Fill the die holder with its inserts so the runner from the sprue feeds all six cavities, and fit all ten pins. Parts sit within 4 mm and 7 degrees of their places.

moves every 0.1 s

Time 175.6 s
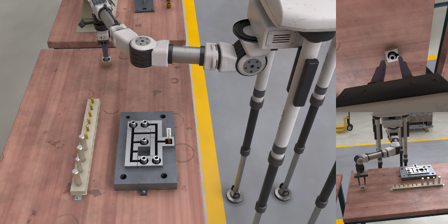C544 R429748596499600499486501599035e479689520

hold
hold
hold
R500507499
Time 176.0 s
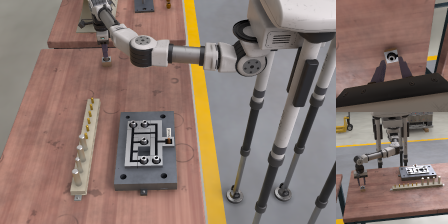C544 R429748596499600499486501599035e479690521

R500513499
R500515499
R500511500501501500465
R500507500
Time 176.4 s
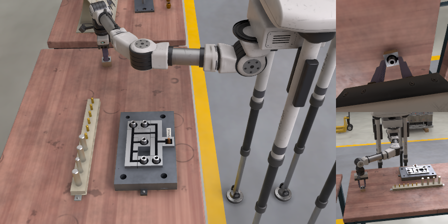C544 R429753596499600499486501599035e479693520

R500504500500500501500
hold
R500500500
hold
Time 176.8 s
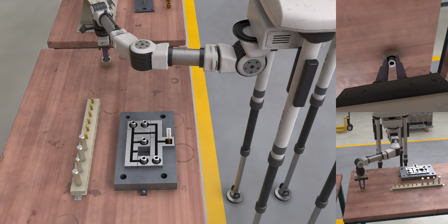C544 R429754596499600499486501599019e479693520

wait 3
R501488498
R503477493500498500500
R509473475500492500500
R516476454500486500500e503489448
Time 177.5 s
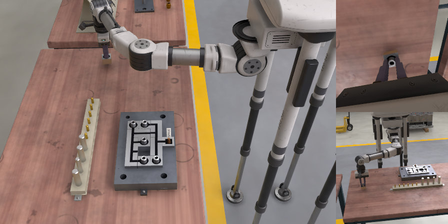C544 R430747592499600499482501598019e479690515

R520483440500482500500e508490434
R523488436500481499500e513492433
R524492436500480499500e518494435
R524492436500480499500e523497436
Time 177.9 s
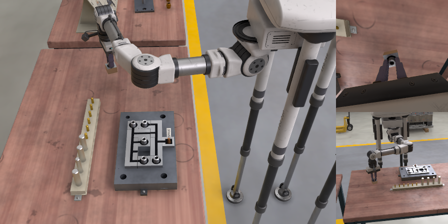C544 R438743570499600499460500592019e484687488

R524492435500480500500e528497438
R523491435499480500500e531496443
R523491435499480499500e536494445
R523490436500480499500e539495449
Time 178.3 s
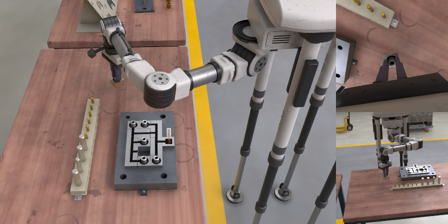C544 R449739541499600499433500575019e497686464

R524490436500480500500e545497449
R524490436500481500500e548496454
R523491436500481499500e551498457
R523491436500480499500e553497462
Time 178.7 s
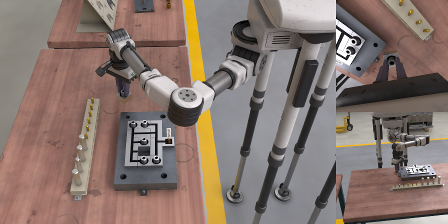C544 R458736518499600499418500557019e516685445

R523490436500480500500e556496466
R524491436500480500500e557498471
R523491436500480500500e557498476
R523492437500480500500e556498481
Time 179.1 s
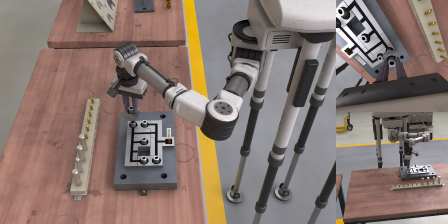C544 R469732489499600500404499528019e540684433

R523494437499481500500e555499485
R522497439499481500500e551503489
R519505447500484500500e542507493
R514513460500488499500e532509495
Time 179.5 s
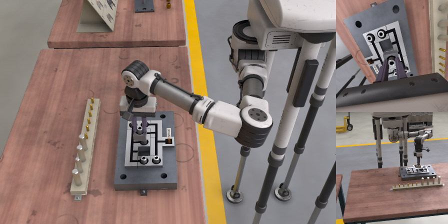C544 R478732464499600499400499502019e561686428

R508518478500493499500e516509498
R502518492e506508499
R500511500
hold
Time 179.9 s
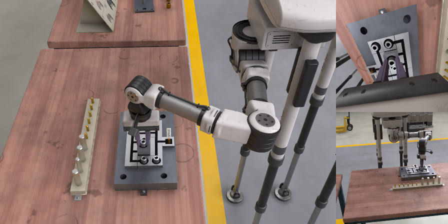C544 R480739458500600499400500495019e565689428

R500499501
hold
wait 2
R500499500
R500501500
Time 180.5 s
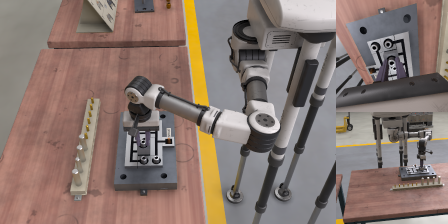C544 R480740459500600499400500496019e565689428

R500503500
R500505500
R500505500
R500504500
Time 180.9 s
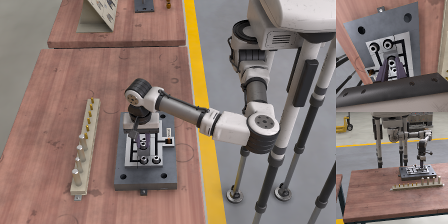C544 R480742459500600499400500496019e565690428

R500504500
R500504500
R500505500
R500504500
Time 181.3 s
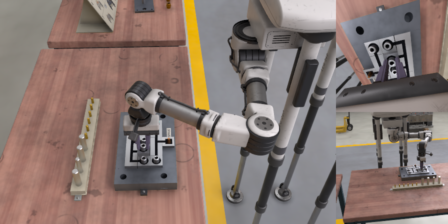C544 R480744459500600499400500496019e565692428

R500505501
R500505500
R500505500
R500504500
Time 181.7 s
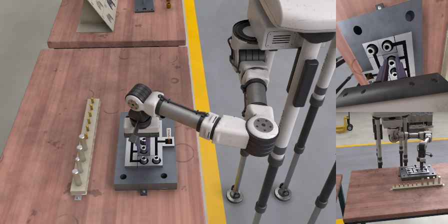C544 R480747459500600499400500496019e565693428

R500504500
R500503500
hold
hold
R500501500500500500510
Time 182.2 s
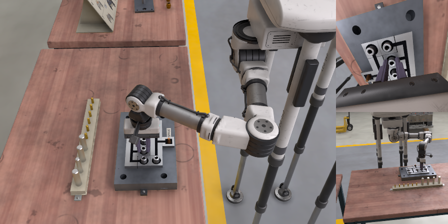C544 R480748459500600499400500496019e565694428

R500500500500500500508
hold
hold
hold
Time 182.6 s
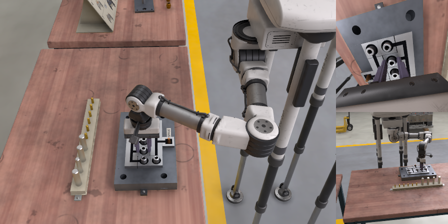C544 R480748459500600499400500496027e565694428

hold
hold
R500487501
R497476505e494485501
R483475522e473483503
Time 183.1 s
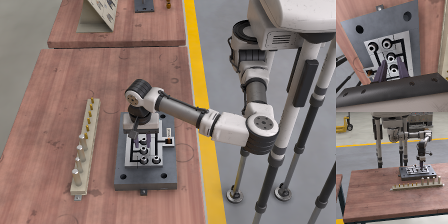C544 R479742460500600499400500495027e564691428

R468483540500500500494e452486507
R457493552e438493512
R455500555e436496517
R455503556e435498523
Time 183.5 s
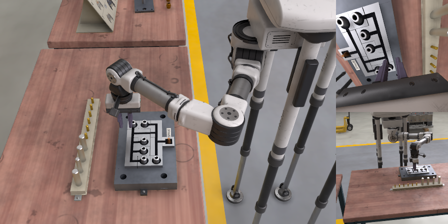C544 R461739481500600499400500496021e542687432

R456504556e437500528
R455504556e439502533
R455504556e443500537
R455505556e447499541
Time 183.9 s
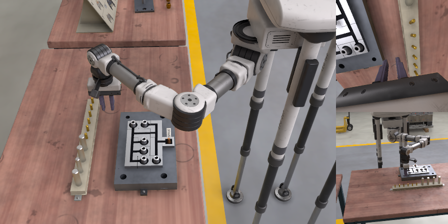C544 R443741504500600499400500495021e516687445

R456505554e450501545
R460506549501500501500e457504544
R466509542e467503539
R476512529
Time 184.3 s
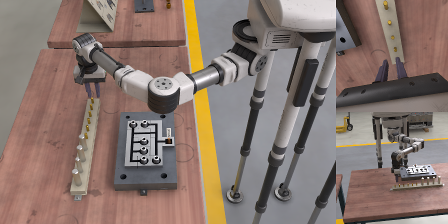C544 R427744523500600499400500496021e498688463

R485512517
R492507507
hold
R500501500500500500500
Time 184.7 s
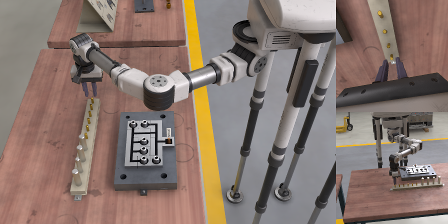C544 R424747526499600499400499496021e494690468

hold
R500502500
R500510499
R500519499
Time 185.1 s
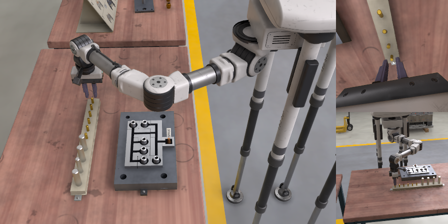C544 R424748526499600499400499496021e494691468

R500520499
R500514500500500500479
R500507500
R500503500
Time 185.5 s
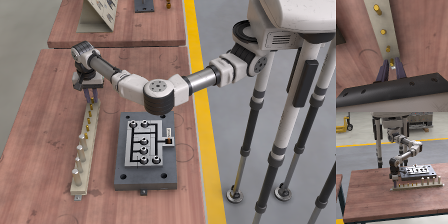C544 R425754526500600499400500496018e494694468

hold
hold
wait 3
R500487500
R503473497
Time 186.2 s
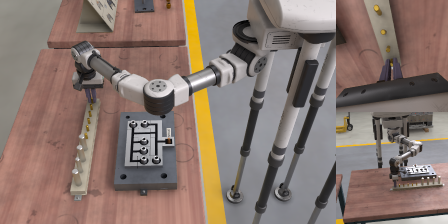C544 R425753526500600499400500496008e494694468

R519465484
R537469468e530483462
R549474457e542486452
R554480454e549490452
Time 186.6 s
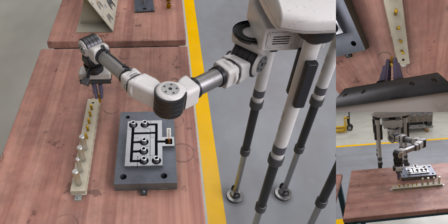C544 R434741518499600499400499496008e505687455

R555483453e553494455
R555486453e557495459
R551490457
R545498463
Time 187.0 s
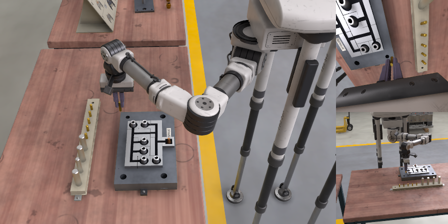C544 R459734497499600500400499495008e528685438

R531506474
R518511484
R508509493
hold
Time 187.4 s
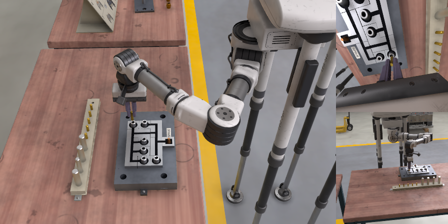C544 R468737489500600500400500495008e539688433

hold
hold
R500503500
R500506500
R500508500
